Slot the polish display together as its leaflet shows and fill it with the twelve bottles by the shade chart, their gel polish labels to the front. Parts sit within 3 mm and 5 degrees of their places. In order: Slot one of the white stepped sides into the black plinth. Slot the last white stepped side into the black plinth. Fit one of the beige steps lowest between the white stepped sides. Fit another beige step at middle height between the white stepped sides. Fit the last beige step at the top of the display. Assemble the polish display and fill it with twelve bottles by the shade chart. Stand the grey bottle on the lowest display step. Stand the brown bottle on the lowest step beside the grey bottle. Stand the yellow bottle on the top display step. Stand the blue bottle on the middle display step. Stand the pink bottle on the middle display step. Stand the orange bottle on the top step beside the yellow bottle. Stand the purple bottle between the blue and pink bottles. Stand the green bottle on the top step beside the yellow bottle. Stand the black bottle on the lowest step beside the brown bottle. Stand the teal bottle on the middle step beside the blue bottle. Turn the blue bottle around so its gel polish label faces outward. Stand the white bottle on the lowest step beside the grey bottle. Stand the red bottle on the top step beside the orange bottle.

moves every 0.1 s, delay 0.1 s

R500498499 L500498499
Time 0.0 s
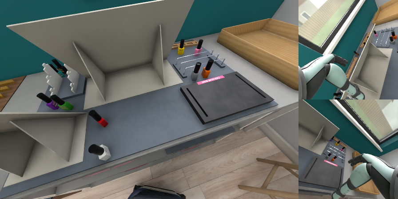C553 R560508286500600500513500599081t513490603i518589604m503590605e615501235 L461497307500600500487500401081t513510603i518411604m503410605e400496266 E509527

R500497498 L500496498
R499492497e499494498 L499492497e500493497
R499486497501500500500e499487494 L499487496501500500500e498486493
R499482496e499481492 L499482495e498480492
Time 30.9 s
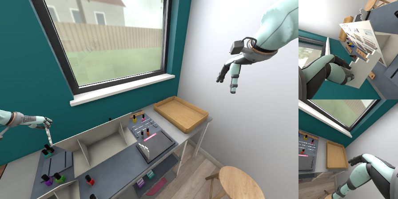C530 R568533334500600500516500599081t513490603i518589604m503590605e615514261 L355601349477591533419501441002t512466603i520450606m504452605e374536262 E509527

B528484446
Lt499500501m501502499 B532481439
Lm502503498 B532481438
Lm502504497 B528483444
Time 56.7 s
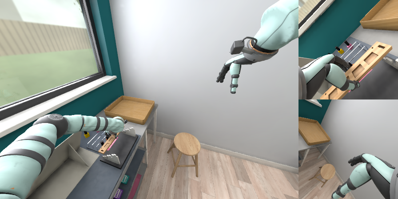C530 R568534334500600500516500599081t513490603i518589604m503590605e613514259 L433649371503600506594499465037t515488605i517439606m503439605e414562311 E509527

L502504496
hold
hold
hold
hold
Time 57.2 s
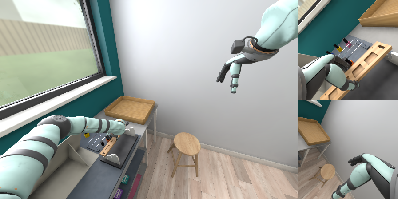C530 R568534334500600500516500599081t513490603i518589604m503590605e613514259 L434652369503600506594499465037t515488605i517439606m503439605e416564311 E509527

hold
L499498499
hold
L499498498
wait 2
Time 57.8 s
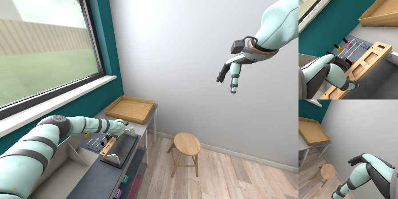C530 R568534334500600500516500599081t513490603i518589604m503590605e613514259 L433652369503600506594499465037t515488605i517439606m503439605e416564311 E509527

L503501498
L506504497
L504504497
L502503498
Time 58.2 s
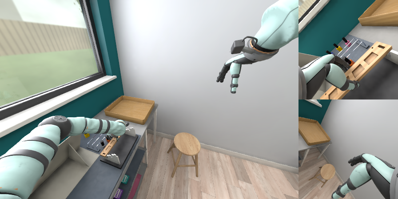C530 R568534334500600500516500599081t513490603i518589604m503590605e613514259 L435653369503600505594499465037t515488605i517439606m503439605e417565311 E509527

L501505499501501500500
L500506499
L499506499
L499505499
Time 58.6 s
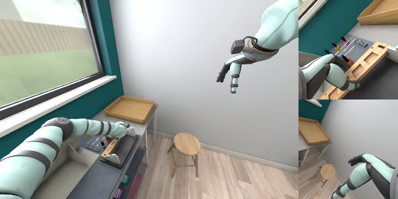C530 R568534334500600500516500599081t513490603i518589604m503590605e613514259 L435656369503600506593499464037t515488605i517439606m503439605e418567311 E509527

L500503499
hold
hold
L500499499t500492500i500498500m500498501
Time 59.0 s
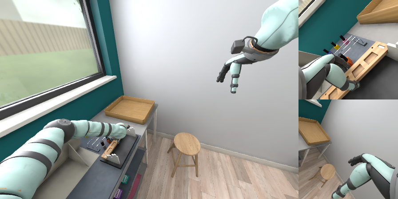C530 R568534334500600500516500599081t513490603i518589604m503590605e613514259 L435658369503600506593499464037t515488605i517439606m503439604e418569311 E509527

Lt500497500i500499500m500499500
Lt500501500
L499499500t500502500
Lt500503500i500499500m500499500
Lt500503500i500498500m500498500
Lt500505499i500493499m500494500
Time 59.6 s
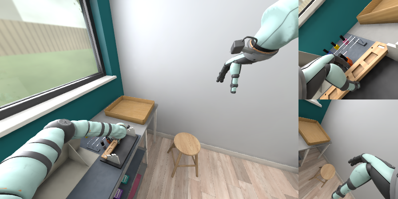C530 R568534334500600500516500599081t513490603i518589604m503590605e613514259 L435658369503600506593499464040t515490605i517437606m503437605e418569311 E509527

Lt499505499i500491499m500492500
Lt499502500i500493500
Lt498499500i500497500 E505502
E525510
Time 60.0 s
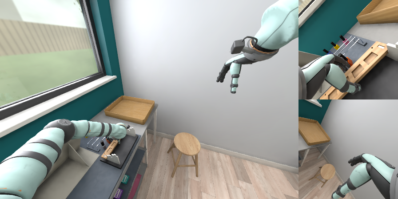C530 R568534334500600500516500599081t513490603i518589604m503590605e613514259 L435658369503600506593499464053t514495604i518429605m503430605e418569311 E509527

L500498499 E556524
E589538
E615549
E628554
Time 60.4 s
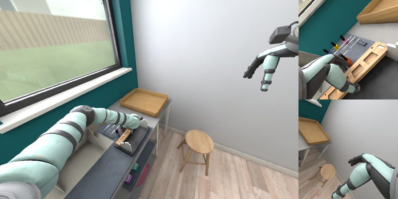C534 R588532319500600500535500594081t513490603i518589604m503590605e618512237 L464656380504600505584499446052t513493605i518428605m503429605e436567326 E521531

E626553
E608545
E576532
hold
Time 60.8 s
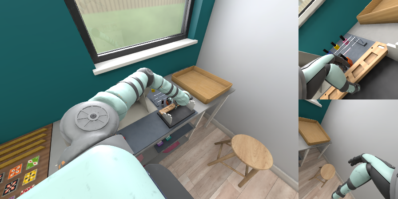C546 R623528264500600500578500563081t513490603i518589604m503590605e606508178 L547652379507600502545499411052t513493605i518428605m503429605e496563348 E552544

hold
hold
hold
hold
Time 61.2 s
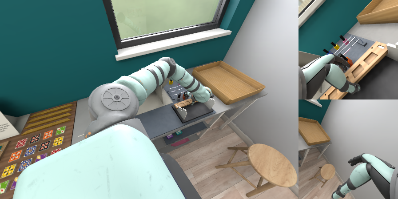C549 R626527247500600500586500551081t513490603i518589604m503590605e598507165 L568651372507600501532499405052t513493605i518428605m503429605e513562348 E560548

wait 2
L499487500t500502500i500498500m500498501
L498474501
L495462505500500501500
L492454511499500502500
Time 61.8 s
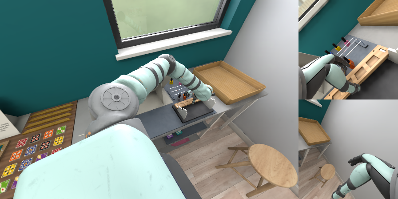C549 R626527247500600500586500551081t513490603i518589604m503590605e598507165 L568644373507600502532499405055t513495605i518427605m503427606e510555351 E560548

L486456520499500502500
L481463529499499502500
L477473537499499503500
L474481542e480490507
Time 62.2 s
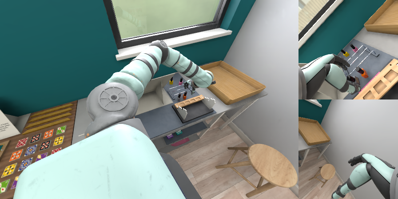C549 R626527247500600500586500551081t513490603i518589604m503590605e598507165 L563628381505600501532499405056t513495605i518427605m503427606e503547355 E560548

L472488543500500502500
L471491544500500503500
L470492543500499503500
L469494541500499502500
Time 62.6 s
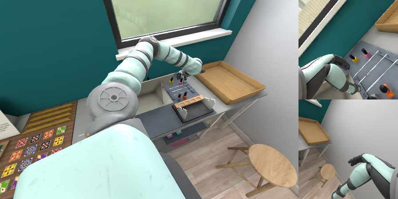C549 R626527247500600500586500551081t513490603i518589604m503590605e598507165 L551623400501600499532499405056t513495605i518427605m503427606e494544357 E560548

L465497538500500502500
L460500533500500503500
L457503526500500503500
L454507520500499502500
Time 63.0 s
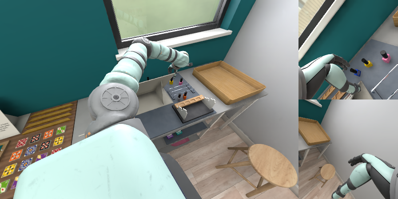C549 R626527247500600500586500551081t513490603i518589604m503590605e598507164 L535622417496600498533499406056t513495605i518427605m503427606e486546359 E560548

L451511513500499502500e478499502
L450514507499500503500
L450515503499500503500
L450516501500499502500
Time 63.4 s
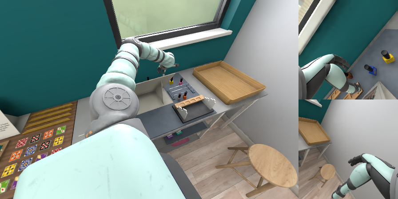C549 R626526247500600500586500551081t513490603i518589604m503590605e598507164 L514627424493600497534500406056t513495605i518427605m503427606e476545360 E560548

L451516500499499502500
L451516501499500503500
L451515501500500503500
L450515501499499502500
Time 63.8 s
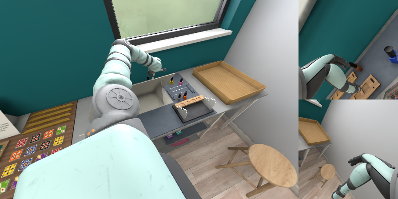C549 R627526247500600500586500551081t513490603i518589604m503590605e598507165 L492636425489599496534500406056t513495605i518427605m503427606e465546359 E560548

L450516501499499502500
L451516501
L451517500500500502500
L453517501
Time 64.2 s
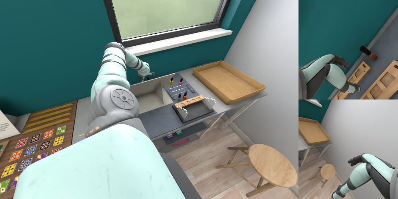C549 R627526247500600500586500551081t513490603i518589604m503590605e598507165 L470644425486599495535500406056t513495605i518427605m503427606e458548358 E560548

L463517501500500501500e499513499
L475515500500500501500
L487508499
L495502498
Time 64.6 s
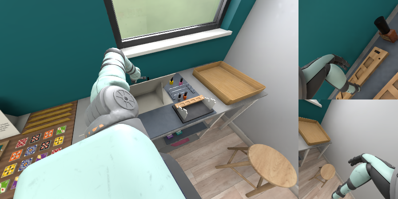C549 R627527247500600500586500551081t513490603i518589604m503590605e599507165 L453653426484599494535500406056t513495605i518427605m503427606e457555357 E560548

hold
L499498499
hold
hold
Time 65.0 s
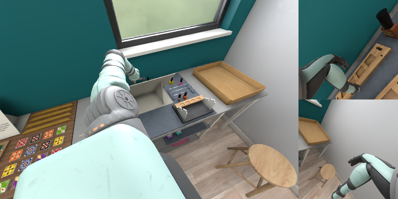C549 R627527247500600500586500551081t513490603i518589604m503590605e598507165 L452653426484599494535500406056t513495605i518427605m503427606e456555357 E560548

hold
hold
L501498498
hold
L500497498
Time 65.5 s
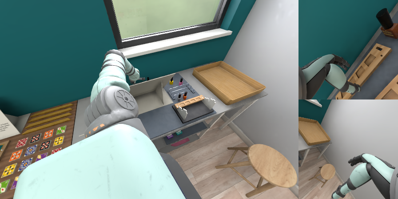C549 R627527247500600500586500551081t513490603i518589604m503590605e599507165 L452653426484599494535500406056t513495605i518427605m503427606e457555357 E560548

hold
hold
hold
L500506498500499500500
L501514498
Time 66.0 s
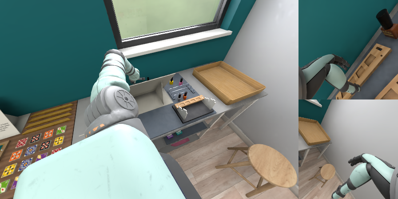C549 R627527247500600500586500551081t513490603i518589604m503590605e599507165 L452653426484599494535500406056t513495605i518427605m503427606e457556357 E560548

L500514499
L500511499
L500506498
L499502498
